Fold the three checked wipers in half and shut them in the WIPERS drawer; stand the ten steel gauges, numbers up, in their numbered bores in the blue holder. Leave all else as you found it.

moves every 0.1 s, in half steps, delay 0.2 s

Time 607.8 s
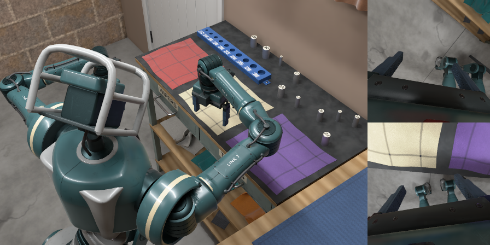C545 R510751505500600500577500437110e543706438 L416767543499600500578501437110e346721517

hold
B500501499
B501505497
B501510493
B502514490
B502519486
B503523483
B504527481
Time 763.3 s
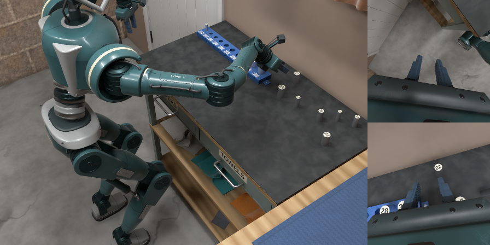C545 R585753568562571534548500412040e516702484 L427759658508600505455508411030e348698667

R535522493500504500500
R529522494500504500500
R516514499
R506506501
hold
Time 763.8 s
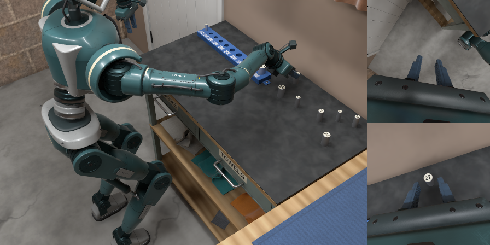C545 R593758567563571532545500411040e516705489 L427759658508600505455508411030e349698667

R500500500
hold
R504504501
R509510504
R512514508
R512514508
R511514506
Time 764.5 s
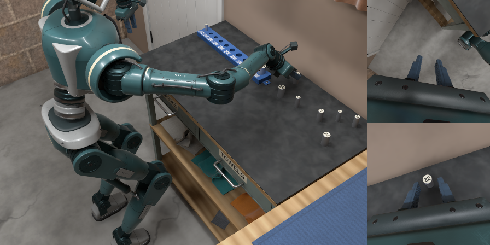C545 R594760567563571532545500411040e517706491 L427759658508600505455508411030e349698667

R512514508500500500490
R512514508
R511512506
hold
hold
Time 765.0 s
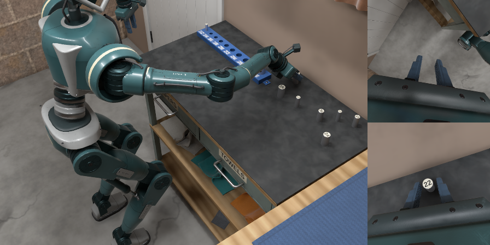C545 R598763569563571532545500411030e517708496 L427759658508600505455508411030e349698667

hold
R500500500500500500470
hold
hold
hold
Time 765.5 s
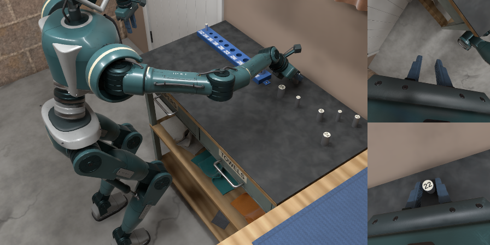C545 R598764570563571532545500411022e517708496 L427759658508600505455508411030e349698667

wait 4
R500488498
R496476499
R491466506502498500500
R482466514502494500500
R469466531500490500500
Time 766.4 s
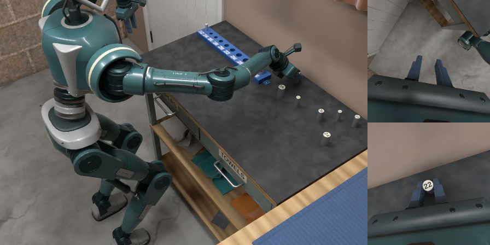C545 R597761570563571532545500411021e517706495 L427759658508600505455508411030e349698667

R457466549500490498500
R449470561500490498500
R446480564500490500500
R448488564500490500500
R447494562500490500500
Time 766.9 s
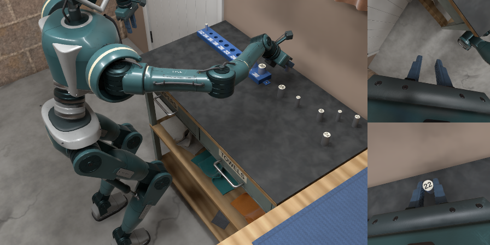C545 R587753581561570537552500415021e517703497 L427759658508600505455508411030e349698667

R447496562500490500500
R449498563500490500500
R450498565500490500500
R446498566500490500500e496496540
R445498562500490500500e496496540
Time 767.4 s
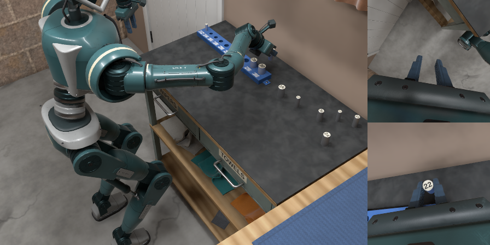C545 R574752597557570542560500420021e517703506 L427759658508600505455508411030e349698667

R445500560500490500500e495496536
R444500556500490500500 Le500506500
R441496553502492502500
R436498548502492500500
R429508543500492500500
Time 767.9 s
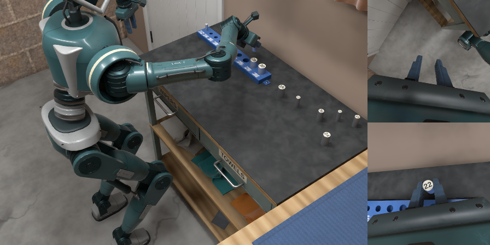C545 R559751614553570547567500425021e515701516 L427759658508600505455508411030e349698667

R431504534500492500500
R441504522500494500500
R457514509500494500500
R472522502500494500500
R485522499
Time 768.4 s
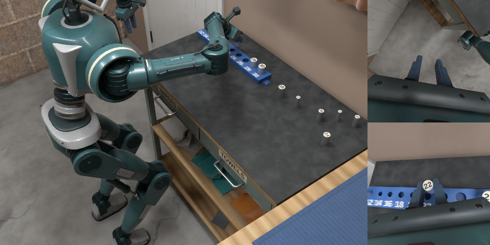C545 R542753623550570551571500430021e514702521 L427759658508600505455508411030e349698667

R496518499
hold
hold
hold
hold
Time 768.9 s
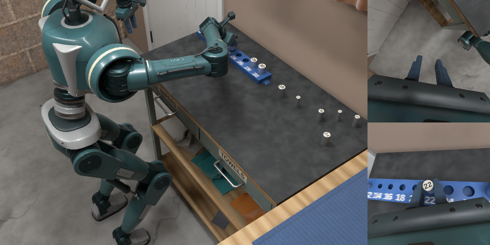C545 R540757623549570552573500431021e514704520 L427759658508600505455508411030e349698667

hold
R500500502
R503500504
R503502504
R500502502
R498502500
R498502500
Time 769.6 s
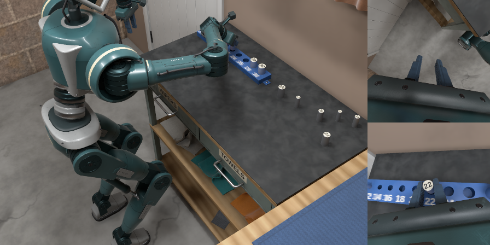C545 R540757623549570552573500431021e514705521 L427759658508600505455508411030e349698667

R500502500
R500502500
hold
R500502500
R500502500
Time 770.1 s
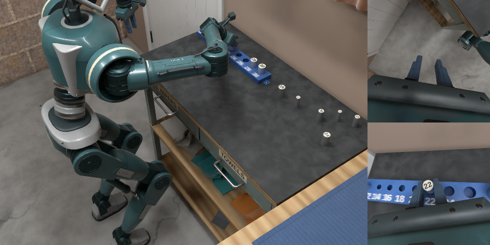C545 R540758623549570552573500431021e514705521 L427759658508600505455508411030e349698667

R500502500
R500502500
R500504500
R500506500
R500508500
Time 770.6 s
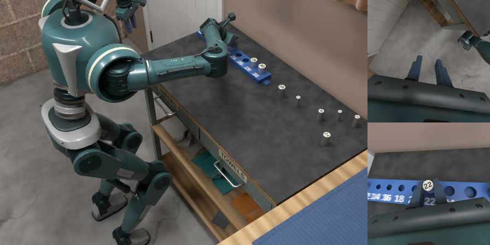C545 R540759623549570552573500431021e514705521 L427759658508600505455508411030e349698667

R500500500
hold
hold
hold
hold
hold
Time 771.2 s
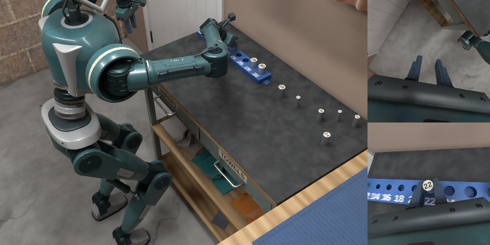C545 R540759623549570552573500431021e514705521 L427759658508600505455508411030e349698667

hold
R500498498
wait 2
R500500500
R500502500
hold
R500502500
R500502500
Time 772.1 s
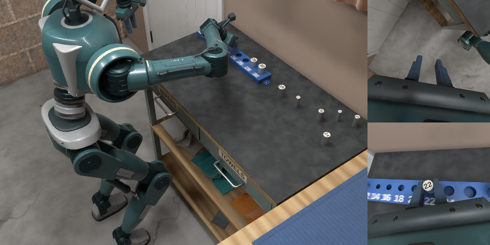C545 R540759623549570552573500431021e514705521 L427759658508600505455508411030e349698667

R500504500
hold
R500504500
R500504500
R500506500
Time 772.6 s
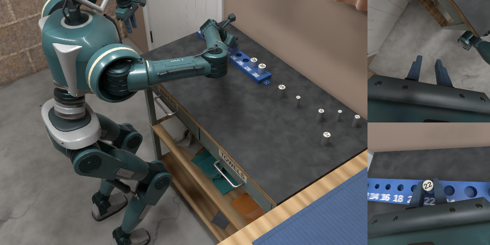C545 R540760623549570552573500431021e514706521 L427759658508600505455508411030e349698667

R500504500
R500506498
R500504498
R500504500
R500504500
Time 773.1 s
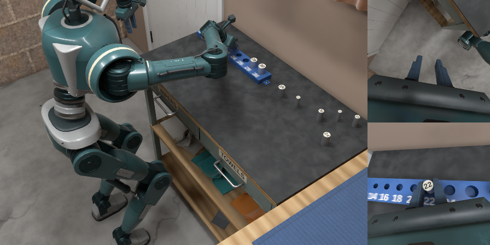C545 R540761623549570552573500431021e514707521 L427759658508600505455508411030e349698667

R500504500
R500502500
R500502500
R500504500
hold
R500500500
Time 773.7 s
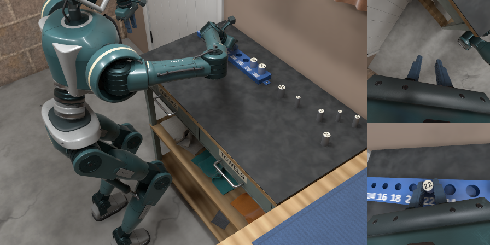C545 R540762623549570552573500431021e514707521 L427759658508600505455508411030e349698667

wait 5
R500500500500500500510
R500500500500500500506
hold
R498496498
R494488493
R490480490
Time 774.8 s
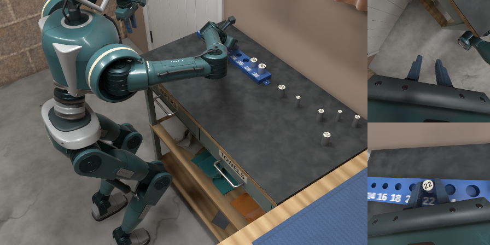C545 R540762623549570552573500431027e514707521 L427759658508600505455508411030e349698667

R487474486
R487470486
R487470486
R490478492
R497492495
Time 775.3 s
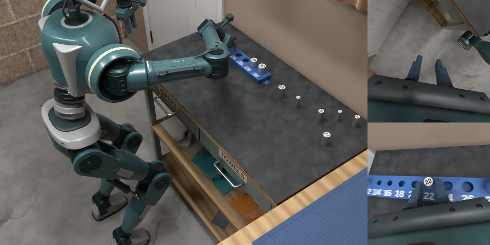C545 R537756620549570552573500431027e515703517 L427759658508600505455508411030e349698667

hold
hold
R507494472498504500517
R513488444498510500500
R520486429500512500500
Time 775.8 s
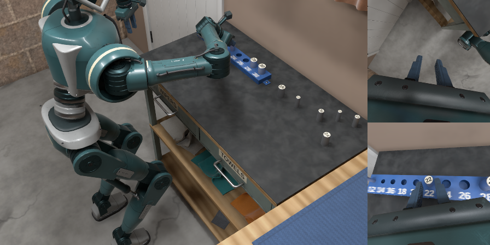C545 R537754617549571551572500431033e516702515 L427759658508600505455508411030e348698667

R524490426500512500500
R531494422498514500500
R537498419498514500500
R542502416500512500500
R546502413500512500500
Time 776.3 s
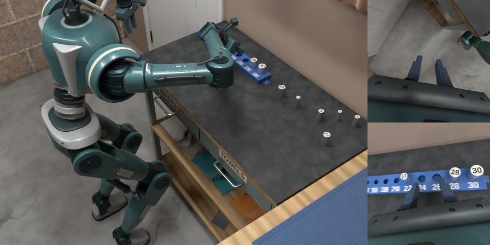C545 R544751597555571544563500423044e517700498 L427759658508600505455508411030e348698667

R547502411500514500500
R548502413500514500500
R548504415500514500500
R549506417500514500500
R545506421500514500500
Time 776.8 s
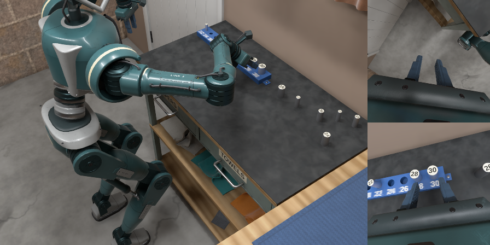C545 R556752574560571538554500416044e515701479 L427759658508600505455508411030e348698667

R543506430500512500500
R541506441498512500500
R538510447498510500500
R536514456500508500500e492498481
R535516460500508500500e493500485
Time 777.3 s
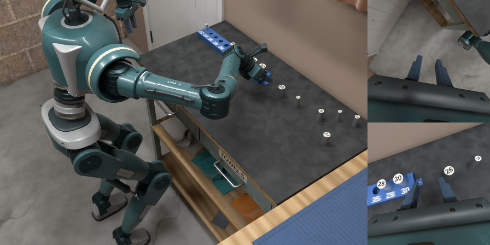C545 R567754556563571531544499410044e511701468 L427759658508600505455508411030e348698667

R532516467500508500500e496498491
R529516474500506500500e497504495
R518510486500504500500e500506500
R505504495
hold
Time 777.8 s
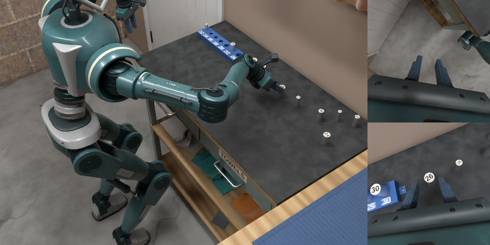C545 R575758548565571527539500408044e510701466 L427759658508600505455508411030e349698667

hold
R505506503
R509512504
R513514505
R513514505
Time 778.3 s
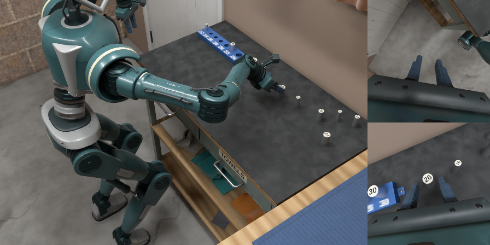C545 R576759548565571527538500408044e510702467 L427759658508600505455508411030e349698667

R514516507
R514516507502500500490
R513514505
R511512504
hold
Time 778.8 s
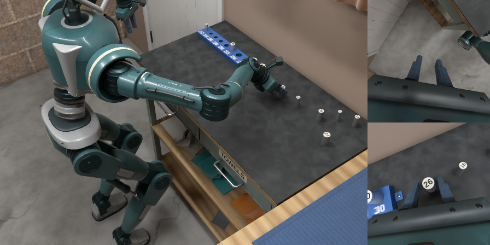C545 R580763550565571527538500408034e512704470 L427759658508600505455508411030e349698667

R502502502
R500500500
R500500500500500500466
hold
hold
hold
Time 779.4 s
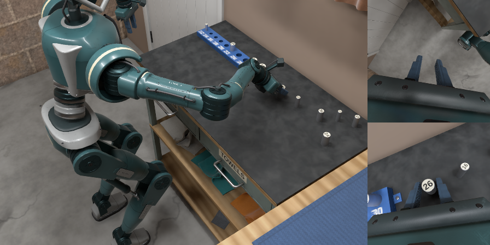C545 R580764550565571527538500408026e512704471 L427759658508600505455508411030e349698667

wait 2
R500490500
R498478500
R493468504500498498500
R481464508500496498500
R469460520500494500500
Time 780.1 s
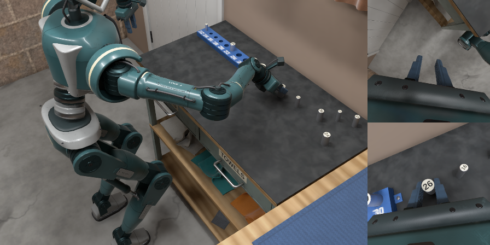C545 R580761550565571527539500408025e512703470 L427759658508600505455508411030e349698667

R458460533500494500500
R453470542500492500500
R454482546500490500500
R455492548500490500500
R453494552500490500500e512490528
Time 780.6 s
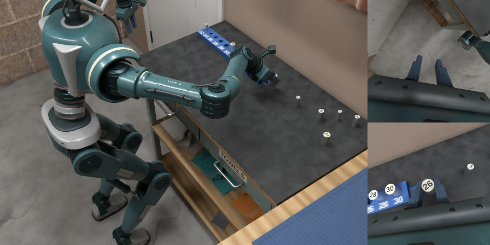C545 R571752558564570531544500410025e512700471 L427759658508600505455508411030e349698667

R454496556500490500500e511492535
R455494560500490500500
R455496560500490500500
R455496562500490500500
R458496566500488500500
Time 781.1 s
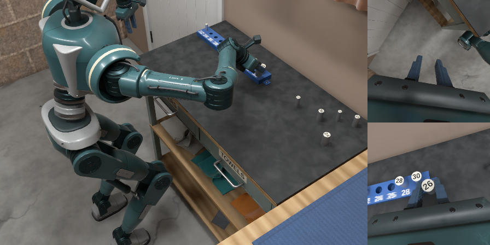C545 R559751573561571537552500415025e515699480 L427759658508600505455508411030e348699667

R461496569500488500500
R467496570500490500500
R473496569500492500500
R487498558502492500500
R502502549502492500500
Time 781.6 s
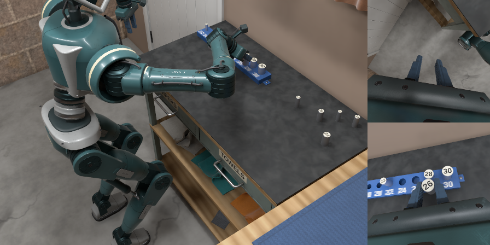C545 R549750591557571542560499420025e517700495 L427759658508600505455508411030e348699667

R518510541
R528518537500498500500
R522522526500498500500
R511520512
R502518502
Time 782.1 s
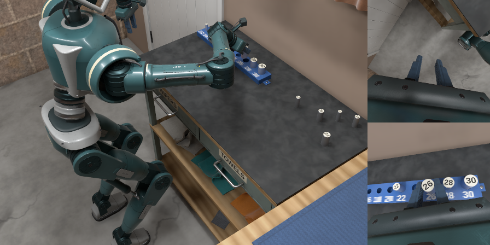C545 R552753603555571545564500423025e517702505 L427759658508600505455508411030e348699667

R502514500
R500508500
R500502500
hold
R500500498
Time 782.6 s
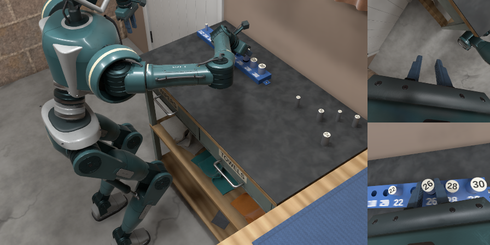C545 R552757604555571545564500423025e517704505 L427759658508600505455508411030e348699667

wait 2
R500500498
hold
R500502500
hold
R498502500
R498502500
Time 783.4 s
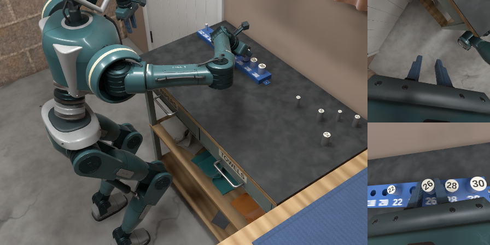C545 R552758603554571545564500423025e517704505 L427759658508600505455508411030e348699667

R500502500
R500502500
R500502498
R500502500
R500502500
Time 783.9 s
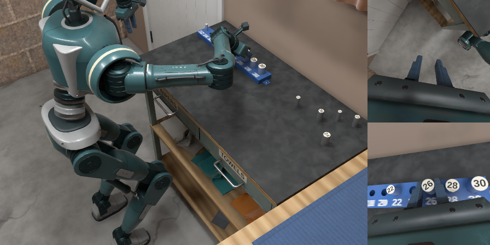C545 R552759603554571545564500423025e517705505 L427759658508600505455508411030e348699667

hold
R500502500
R500502500
R500504500
R500504498
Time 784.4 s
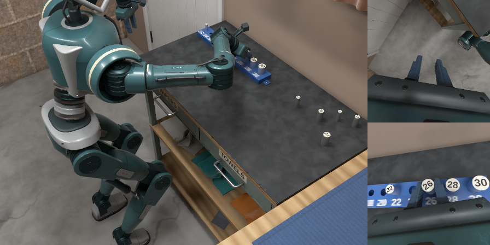C545 R552760603554571545564500423025e517705505 L427759658508600505455508411030e348699667

R500504498
R500506500
R500508500
R500506500
R500504500
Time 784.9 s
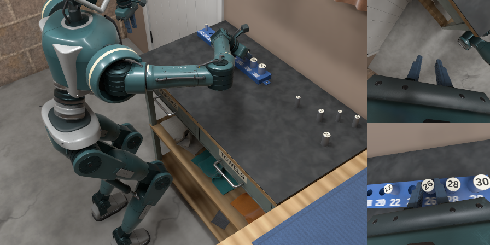C545 R552761603554571545564500423025e517706506 L427759658508600505455508411030e348699667

R500504498
R500504498
hold
R500504500
hold
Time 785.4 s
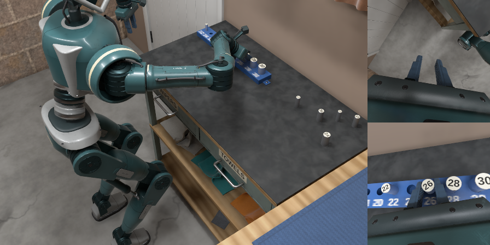C545 R552762603555570545564500423025e517707506 L427759658508600505455508411030e348699667

R500500500
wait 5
R500500500500500500510
R500500500500500500506
hold
hold
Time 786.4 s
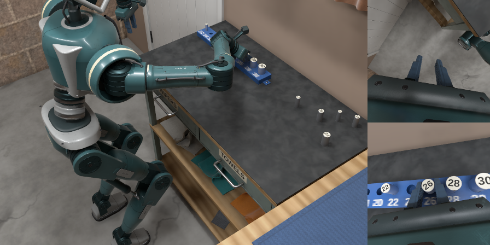C545 R552762603555571545564500423031e517707506 L427759658508600505455508411030e348699667

R500498498
R495494497
R493486493
R488478490
R485472487
R485470489
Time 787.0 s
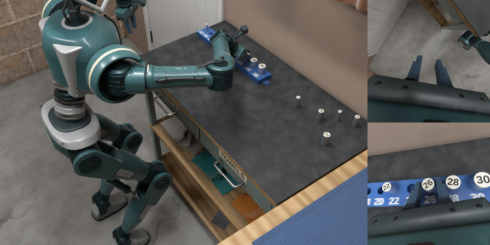C545 R551760602555571545564500423031e517705504 L427759658508600505455508411030e348699667

R487470488
R491482494
hold
hold
R508494470500504500503
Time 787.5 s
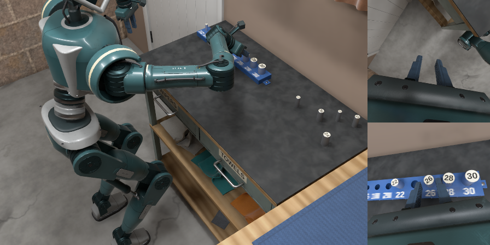C545 R548754600555571545564500423031e517702501 L427759658508600505455508411030e348699667

R518488439500508500500
R527486423500510500500
R529490423498510500500
R537496419498512500500
R544500416500514500500
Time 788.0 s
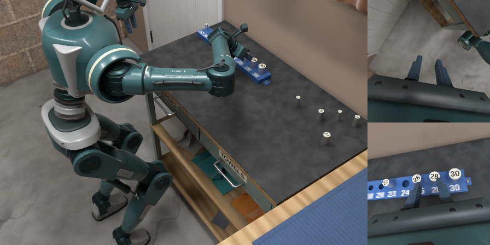C545 R552752587557571542560500420034e517701489 L427759658508600505455508411030e348699667

R551502408500514500500
R552502406500514500500
R554502405500516500500
R553504410500516500500
R552504414500514500500
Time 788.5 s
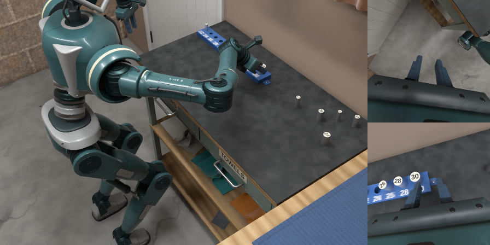C545 R564752564562571534549500413034e512701471 L427759658508600505455508411030e348699667

R549506419500514500500e482496461
R545506430500514500500e486494472
R541508441500512500500
R541514451500510500500
R541518459500508500500
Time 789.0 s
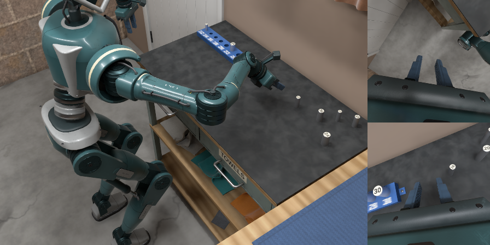C545 R577753543566571526537500407034e508700462 L427759658508600505455508411030e348699667

R538520468500508500500
R534520475500506500500
R520512488
R507504496
hold
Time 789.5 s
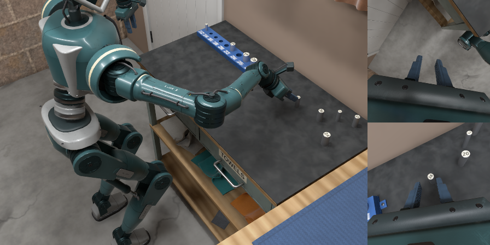C545 R587758533567571522531500405034e508702462 L427759658508600505455508411030e348699667

R500500500500502500500
hold
hold
R504506501
R509510504
